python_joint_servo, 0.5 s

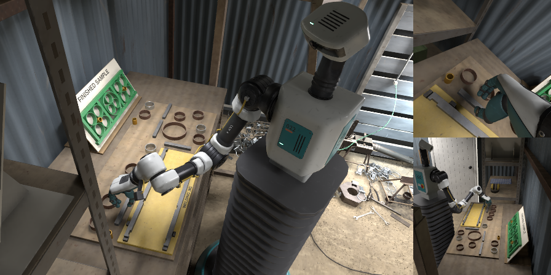R joints 5 17 109 -12 -91 51, 424 -386 76, 0 0 -100, 62 -79 0, 23, tips 15 27 124, 23 66 125, 6 66 125, -10 40 66, -22 39 60. Torso joints 442. Base. Camera 743 189 959, -60 -45 -66, -66 75 9
arm.servo_j([0.079, 0.295, 1.909, -0.214, -1.588, 0.899])
arm.gripper.move(0.023)
arm.move_thumb(0.015, 0.027, 0.124)
arm.move_index(0.023, 0.066, 0.125)
arm.move_middle(0.006, 0.066, 0.125)
arm.move_ring(-0.010, 0.040, 0.066)
arm.move_little(-0.022, 0.039, 0.060)
torso.move(0.442)
base.move(0.000, 0.000, 0.000)

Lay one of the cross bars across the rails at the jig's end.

arm.servo_j([0.081, 0.293, 1.844, -0.249, -1.570, 0.983])
arm.move_little(-0.021, 0.039, 0.059)
base.move(0.000, 0.000, 0.001)
